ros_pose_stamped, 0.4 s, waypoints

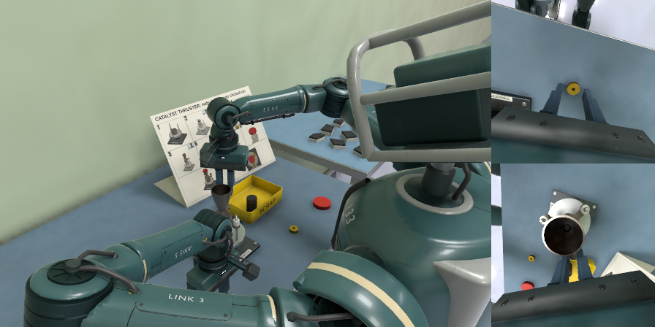R 486 -43 162, 0 0 -100, 87 50 0, 14. L 345 146 29, 0 0 -100, -1 100 0, 37. Base. Camera -29 497 672, 55 -67 -50, -77 -64 0
right_pose: {position: {x: 0.4856, y: -0.0433, z: 0.1624}, orientation: {x: -0.500, y: -0.866, z: -0.002, w: 0.002}}
right_gripper: {position: 0.0144}
left_pose: {position: {x: 0.3450, y: 0.1464, z: 0.0286}, orientation: {x: -0.005, y: 1.000, z: -0.001, w: 0.001}}
left_gripper: {position: 0.0370}
base: {forward: 0.0000, left: 0.0000, turn_left: 0.000}

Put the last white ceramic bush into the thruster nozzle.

right_pose: {position: {x: 0.4856, y: -0.0433, z: 0.1582}, orientation: {x: -0.500, y: -0.866, z: -0.002, w: 0.002}}
right_gripper: {position: 0.0085}
left_pose: {position: {x: 0.3452, y: 0.1465, z: 0.0276}, orientation: {x: -0.006, y: 1.000, z: -0.001, w: 0.001}}
